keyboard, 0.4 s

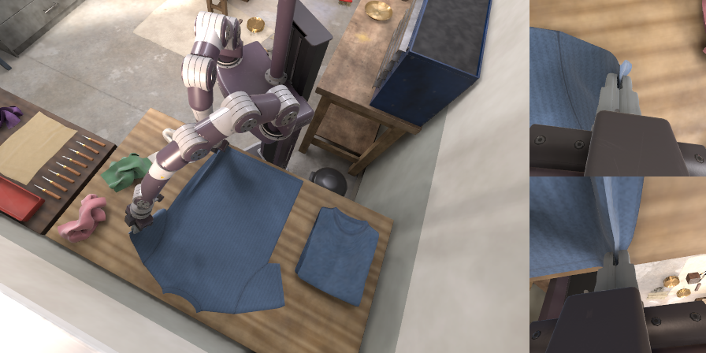R -136 1042 551, 11 96 25, -90 0 43, 4. L -435 978 149, -40 84 -36, -69 -1 73, 4. Base. Camera 1884, 6 93 36, 100 -7 0

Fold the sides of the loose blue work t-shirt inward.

R> d12 r13 s6 i2 l1 x1 L> d41 r36 s20 i1 q7 x1
